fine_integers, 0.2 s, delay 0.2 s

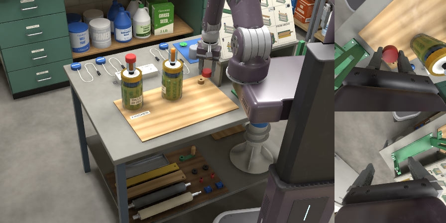R 403 -293 1142, 0 0 -100, 0 100 0, 94. L 437 213 930, 0 0 -100, 42 91 0, 43. Base. Camera -970 608 1879, 77 -12 -63, -14 -99 2
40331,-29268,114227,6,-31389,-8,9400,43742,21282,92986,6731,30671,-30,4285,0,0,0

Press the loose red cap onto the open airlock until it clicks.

40326,-29261,114238,5,-31401,-7,9400,45916,26326,101289,6739,30732,15,2755,-6,6,-1
